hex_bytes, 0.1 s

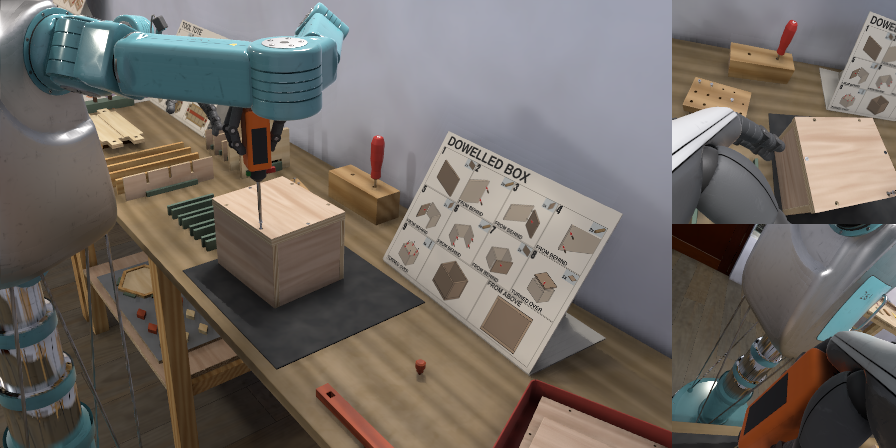R -131 426 1054, -5 99 -10, -99 -6 -11, 34, tips 0 22 122, 21 68 124, 5 73 127. L -276 452 1268, 28 52 -81, -65 -51 -56, 96, tips 16 13 123, 21 -104 125, 4 -106 126. Base. Camera 739, 1 48 88, 100 -1 0

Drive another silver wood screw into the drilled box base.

7FD7F681F800800800CE6800800800800800800800800800800800800800800800004800800800800800800800800800800800800
